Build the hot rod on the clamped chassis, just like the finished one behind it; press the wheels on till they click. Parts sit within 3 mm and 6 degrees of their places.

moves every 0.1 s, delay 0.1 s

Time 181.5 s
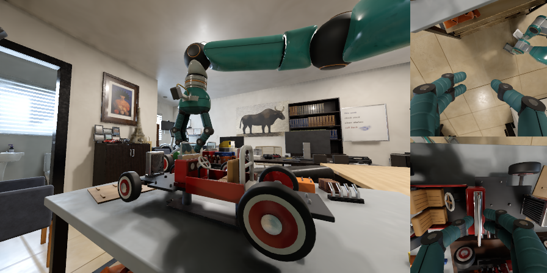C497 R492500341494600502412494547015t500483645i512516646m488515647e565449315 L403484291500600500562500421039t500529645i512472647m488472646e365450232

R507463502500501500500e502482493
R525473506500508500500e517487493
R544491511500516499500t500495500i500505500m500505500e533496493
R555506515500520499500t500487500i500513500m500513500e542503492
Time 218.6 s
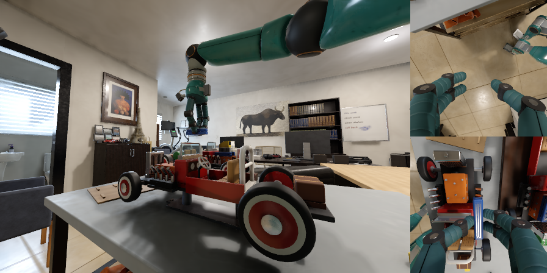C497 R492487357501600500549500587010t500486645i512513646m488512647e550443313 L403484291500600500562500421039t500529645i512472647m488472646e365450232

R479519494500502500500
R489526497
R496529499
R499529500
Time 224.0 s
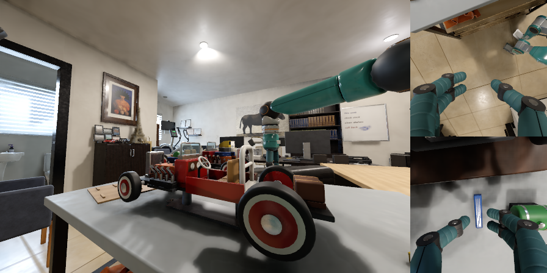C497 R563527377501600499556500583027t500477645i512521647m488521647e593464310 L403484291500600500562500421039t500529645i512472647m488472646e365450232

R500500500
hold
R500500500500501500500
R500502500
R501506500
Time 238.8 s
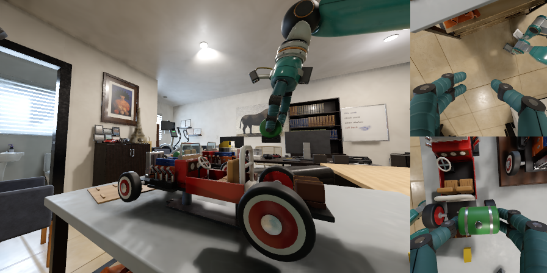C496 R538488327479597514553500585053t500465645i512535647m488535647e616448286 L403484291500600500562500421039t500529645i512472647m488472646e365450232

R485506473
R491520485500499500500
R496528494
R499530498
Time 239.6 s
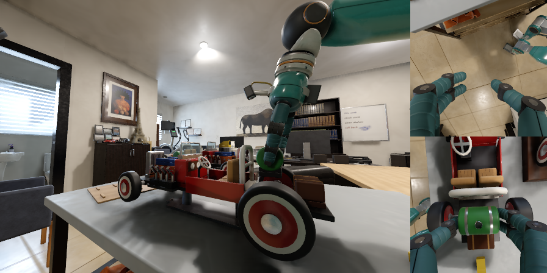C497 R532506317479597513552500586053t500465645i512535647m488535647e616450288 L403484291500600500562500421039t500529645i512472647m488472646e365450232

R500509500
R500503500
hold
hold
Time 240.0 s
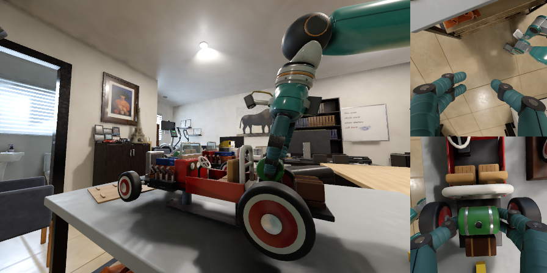C497 R532510317479597513552500586053t500465645i512535647m488535647e616451288 L403484291500600500562500421039t500529645i512472647m488472646e365450232

R501503500500500501500
R501507500
R501508500
R500506500
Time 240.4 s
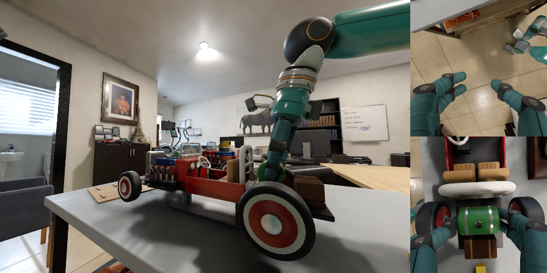C497 R533512317478597513552500586053t500465645i512535647m488535647e617452288 L403484291500600500562500421039t500529645i512472647m488472646e365450232

R500506500
R500505500
R500503500
hold
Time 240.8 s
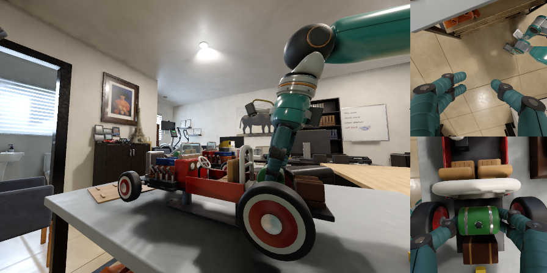C496 R533514317478597514552500586053t500465645i512535647m488535647e617453288 L403484291500600500562500421039t500529645i512472647m488472646e365450232

hold
Rt500508499i500493499m500493499
Rt500499500i500499500m500499500
Rt500498500i500502500m500502500
Rt500498500i500503500m500503500
Rt500497500i500504500m500504500
Rt500496500i500504500m500504500
hold
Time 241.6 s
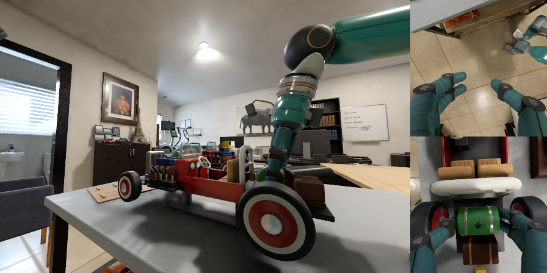C497 R533514317478597513552500586060t500461645i512538647m488538647e617453288 L403484291500600500562500421039t500529645i512472647m488472646e365450232

hold
R500496500
R500490500
R501479500
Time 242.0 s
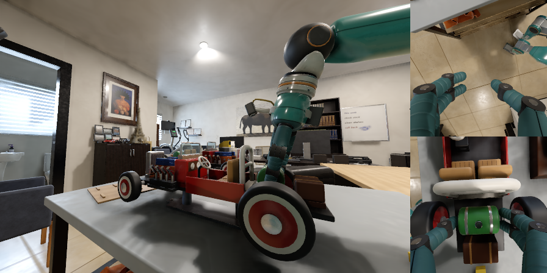C497 R533513317478597513552500586064t500459645i512540647m488540647e617453288 L403484291500600500562500421039t500529645i512472647m488472646e365450232

R504466501
R517468503500504500500t500508500i500492500m500492500
R536482506500510500500t500512500i500488500m500488500
R551498507500515500500t500512500i500488500m500488500
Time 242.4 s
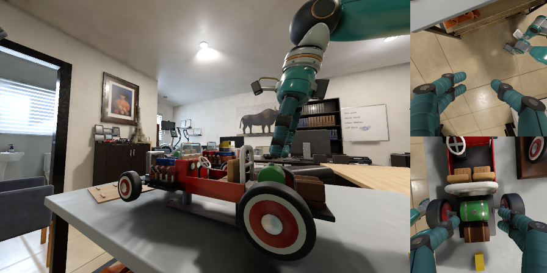C497 R538501318478597514555500583057t500462646i512537647m488537647e619450284 L403484291501600500562500421039t500529645i512472647m488472646e365450232

R559511506500516500500t500502500i500498500m500498500
R560517501499516498500t500507499i500494499m500494499
R559518497497517496500t500502500i500499500m500498500
R559518492494518495500t500508498i500494499m500494499
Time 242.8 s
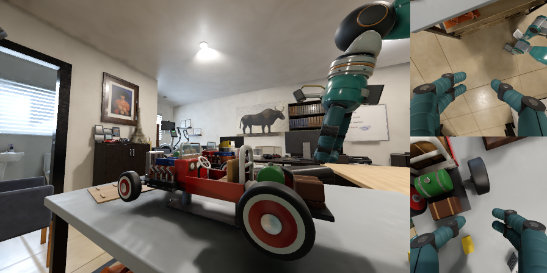C496 R564506319484597518574500567040t500472645i512528646m488528646e630452264 L403484291501600500562500421039t500529645i512472647m488472646e365450232

R559518489493518494500t500501500i500498500m500498500e509503465
R558517487492518494500t500504499i500497499m500496499
R558517486491518495500t500498501i500500501m500501500
R555517486491516496500
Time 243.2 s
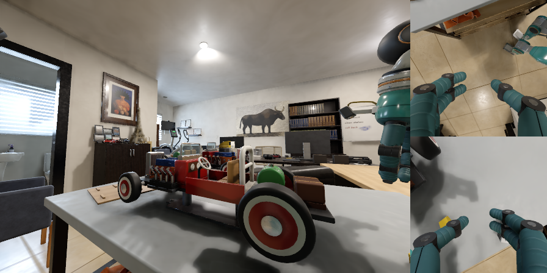C496 R590514313495599510590500544032t500476645i512525646m488525646e634453247 L403485291501600500562500421039t500529645i512472647m488472646e365450232

R549515487492514496500
R537513490495511497500
R520512495497506498500
R508509498e501503499
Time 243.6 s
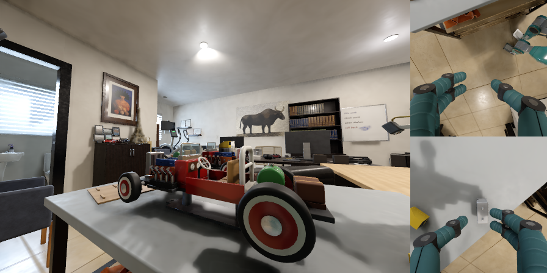C496 R609520307500600500596500526035t500474645i512526647m488526646e634452238 L403485291500600500562500421039t500529645i512472647m488472646e365450232

R501505500
hold
hold
hold
R500503500
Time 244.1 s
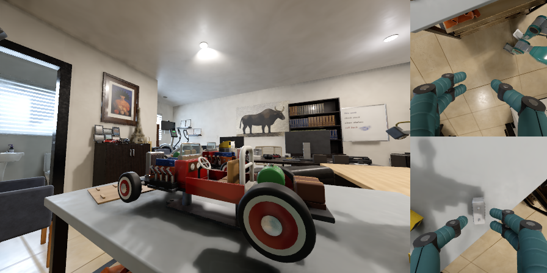C496 R610522307501600499597500526036t500473645i512526647m488526646e635453238 L403484291500600500562500421039t500529645i512472647m488472646e365450232

R501507500500500501500
R501513499
R500516500
R499514500
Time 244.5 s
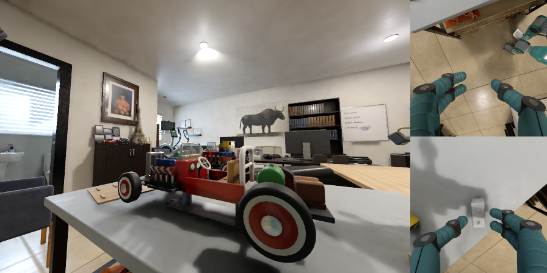C496 R610526307500600499597500526036t500473645i512526647m488526646e635453239 L403484291500600500562500421039t500529645i512472647m488472646e365450232

R500509500
R500505500
Rt500504500i500495499m500497500
Rt500505500i500494499m500496500
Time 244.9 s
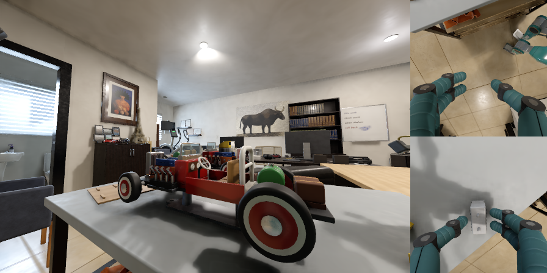C496 R610530307500600499597500526035t500474645i512526647m488526646e635453240 L403484291500600500562500421039t500529645i512472647m488472646e365450232

Ri500494500
Rt500505500i500496500m500496500
Rt500505500i500496500m500496500
Rt500505500i500495500m500496500
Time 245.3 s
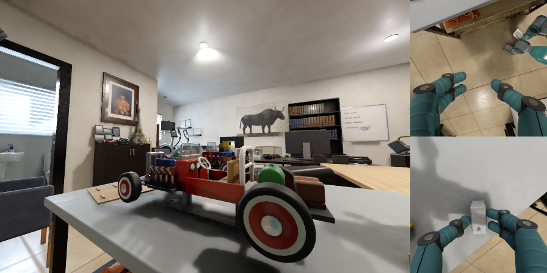C496 R610530307500600499597500526024t500480645i512520647m488522646e635453240 L403484291500600500562500421039t500529645i512472647m488472646e365450232

Rt500499500i500500501m500496500
Rt500501500i500499500m500500501
Rt500507498i500495498m500497499
Rt500514495i500491496m500493497
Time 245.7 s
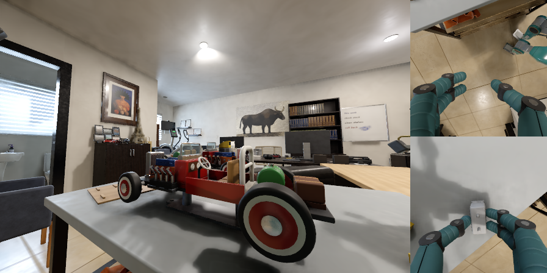C496 R610530307500600499597500526022t500480646i512519647m488520647e635453240 L403485291500600500562500421039t500529645i512472647m488472646e365450232

R500499500t500516493i500488495m500490496
R500493500t500515494
R500485500i500487496m500489497
R500472500
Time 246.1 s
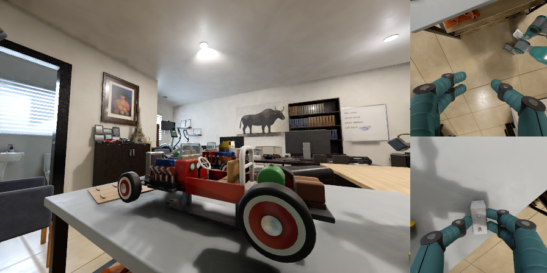C497 R610528307500600499597500526019t500483645i512518646m488519646e635452239 L403484291500600500562500421039t500529645i512472647m488472646e365450232

R498461501500499500500
R489459503500492500500e501504503
R478463506500483500500
R466471511500471500500
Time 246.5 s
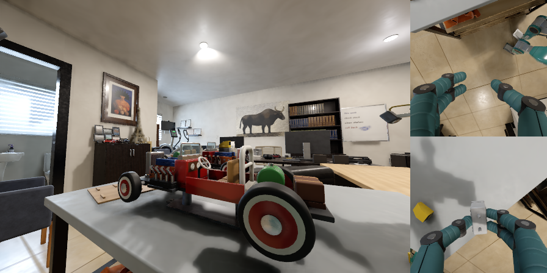C496 R607511308500600500594500534019t500483645i512518647m488519646e635453239 L403484291500600500562500421039t500529645i512472647m488472646e365450232

R457479513500461500500
R451483514500457500500
R449484515500456500500
R449484516500457500500
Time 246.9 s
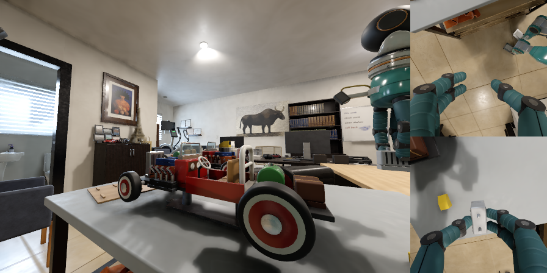C496 R587502314500600500559500581019t500483645i512518647m488519646e633452253 L403484291500600500562500421039t500529645i512472647m488472646e365450232

R449484515500457500500
R449484515500457500500
R449484515500457500500e472493546
R449484515500457500500e467491544
